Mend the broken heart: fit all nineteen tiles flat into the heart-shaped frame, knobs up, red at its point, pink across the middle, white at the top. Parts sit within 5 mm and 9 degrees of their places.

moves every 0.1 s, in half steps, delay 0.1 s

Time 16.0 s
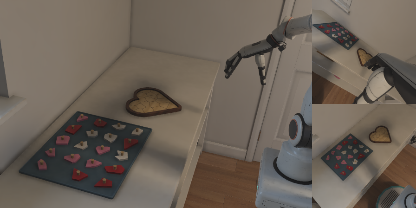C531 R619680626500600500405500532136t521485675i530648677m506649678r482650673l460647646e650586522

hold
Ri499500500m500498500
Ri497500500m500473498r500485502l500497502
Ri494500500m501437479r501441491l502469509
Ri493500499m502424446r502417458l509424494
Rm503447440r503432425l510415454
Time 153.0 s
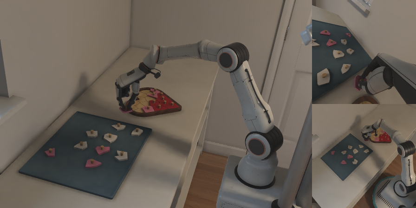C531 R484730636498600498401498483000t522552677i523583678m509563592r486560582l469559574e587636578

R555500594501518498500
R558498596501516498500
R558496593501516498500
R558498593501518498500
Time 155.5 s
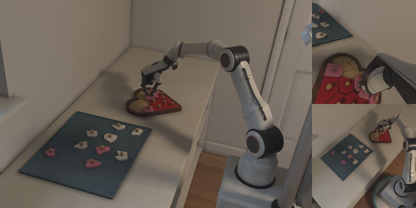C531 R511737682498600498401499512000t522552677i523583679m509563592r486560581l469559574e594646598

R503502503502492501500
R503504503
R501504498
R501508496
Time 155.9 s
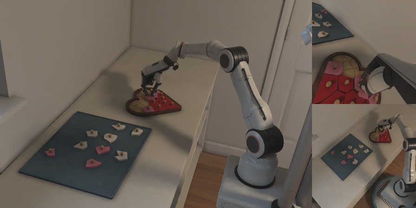C531 R511738683498600498400498508000t522552677i523583679m509563592r486560581l469559574e594647599

R503510497
R504506498
R510502498
R513500497
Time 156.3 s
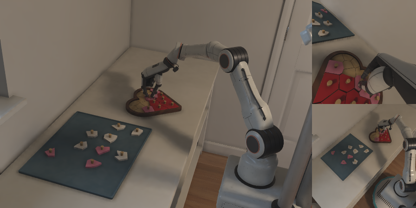C531 R512741683498600498400498508000t522553677i523583679m509563592r486560581l469559574e594647599

R510500498
R505500497500498500500
hold
hold
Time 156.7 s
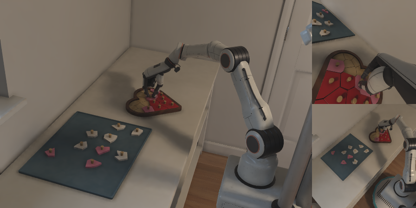C531 R513741683498600498400498507000t522553677i523584679m509563592r486560581l469559574e595647599

R501498498t500504498i500495498
R500498497t500501499i500498499
R500496497t500499500i500501500
R500494497i500502500
R501482498t500499500i500502500
R501466496t501498500i500503500
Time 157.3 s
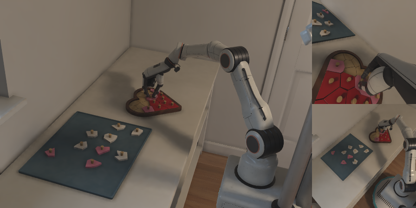C531 R513740682498600498400498507001t522551677i522585678m509563592r486560581l469559574e594647599

R494446482502494501500t500497500i499504500
R485438462501488498500t500496500i500501500m500498504r500498504l500499502
R472452433501478498500i500499500m500497506r500497505l500500504
R464474411500470500500t500499500i500498500m500499510r500496506l501498507
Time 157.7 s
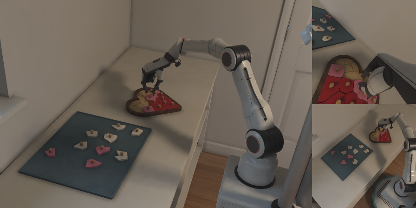C531 R512731679498600499400498503006t522548677i522588678m509562593r486560582l469559574e595644596

R461492402500468500500r500497505l500499505
R460496400500466500500m499502505r500500503
R459498398500466500500m499500503r500500503l500500502
R460500400498466499500m500500503l501500502
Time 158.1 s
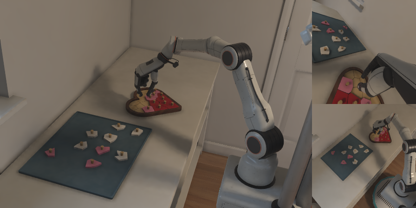C531 R504728661498600500402498483005t522547677i522586678m509561602r486555589l469557581e593639588

R461498402498466499500r500500503
R461500399497466500500r500501502l501499501
R460498400499466502500r500501502l500499501
R460500400500466500500l500499501
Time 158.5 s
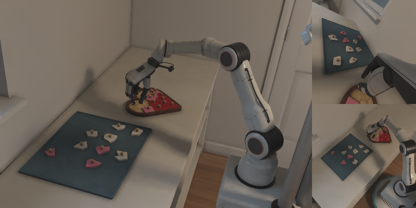C531 R494728637499600500411499455005t522547677i522586678m509561605r486556593l469557583e589637582

R459500398498466499500l501499501
R461498402498468499500
R458498402497468500500
R460500403497466500500
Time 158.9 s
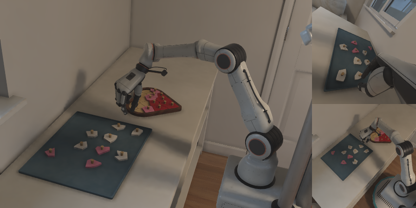C531 R485728615499600501425500434005t522547677i522586678m509561605r486557594l470555584e584637577

R460500400497466500500
R463498403500468500500
R461498402500468500500
R460498403500468500500
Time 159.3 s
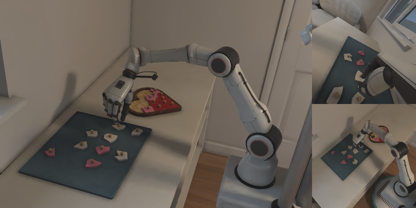C531 R476728594499600500444500417005t522547677i522586678m509561605r486557594l470555584e577639572

R460500403497468500500
R461498402497466500500
R462500404500466500500
R460498403500468500500
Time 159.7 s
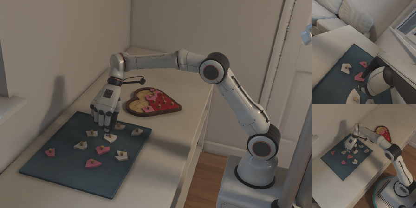C531 R468728572500600500467500405005t522547677i522586678m509561605r486557594l470555584e567645566

R462500404497468500500
R463500406497468500500
R469504418500472500500
R473508432499478502500
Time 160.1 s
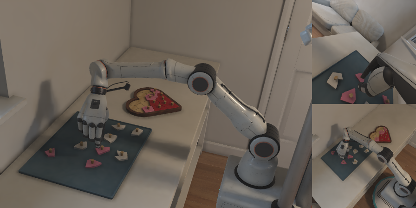C531 R460728553500600500489500401005t522547677i522586678m509561605r486557594l470555584e556655559

R484516459497486500500
R494518482497494500500
R499510494499498502500
hold
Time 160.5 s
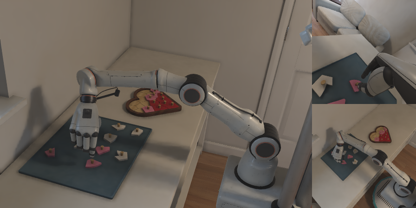C531 R455731541501600500504500400005t522547677i522586678m509561605r486557594l470555584e549663555

hold
hold
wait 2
R503498503
R503498505
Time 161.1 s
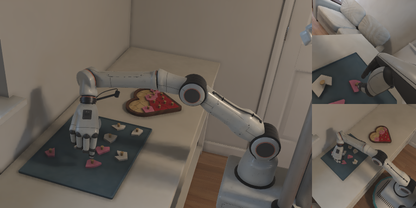C531 R454732540500600500505500400005t522547677i522586678m509561605r486557594l470555584e549663555

hold
hold
hold
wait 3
R503512503
